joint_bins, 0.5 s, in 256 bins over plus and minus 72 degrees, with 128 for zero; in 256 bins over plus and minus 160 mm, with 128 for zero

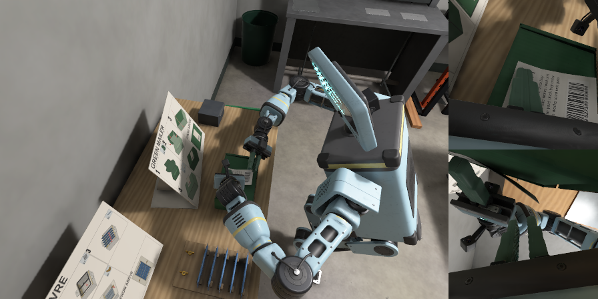R joints 124 12 -95 96 -13 17 71, 435 213 988, -18 97 -15, -83 -24 -50, 13. L joints -45 104 79 114 -53 42 -45, 519 249 945, 35 -75 -57, -91 -40 -3, 0. Torso joints 315. Base. Camera 270 843 1833, 27 -59 -76, -90 -44 2

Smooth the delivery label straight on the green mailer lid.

130 129 128 132 128 125 129 31 128 128 128 128 128 128 128 0 128 128 128 128
